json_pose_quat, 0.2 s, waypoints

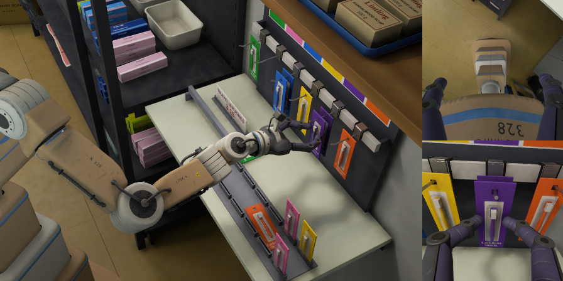R 455 -756 220, 79 -57 -22, -59 -81 0, 27, tips 0 -22 146, 0 22 147. L 283 -27 437, 0 0 -100, 0 -100 0, 126, tips 0 75 146, 0 -74 147. Base. Camera -442 -917 1124, 61 30 -73, 45 -89 1
{"right": {"position": [0.455, -0.756, 0.220], "rotation": [0.195, 0.743, -0.240, 0.593], "gripper": 0.027, "thumb": [0.000, -0.022, 0.146], "index": [0.000, 0.022, 0.147]}, "left": {"position": [0.283, -0.027, 0.437], "rotation": [0.001, -1.000, 0.000, 0.001], "gripper": 0.126, "thumb": [0.000, 0.075, 0.146], "index": [0.000, -0.074, 0.147]}, "base": [0.000, 0.000, 0.000]}

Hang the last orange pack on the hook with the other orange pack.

{"right": {"position": [0.455, -0.756, 0.221], "gripper": 0.029, "thumb": [0.000, -0.023, 0.146], "index": [0.000, 0.022, 0.146]}, "left": {"position": [0.283, -0.026, 0.437]}}
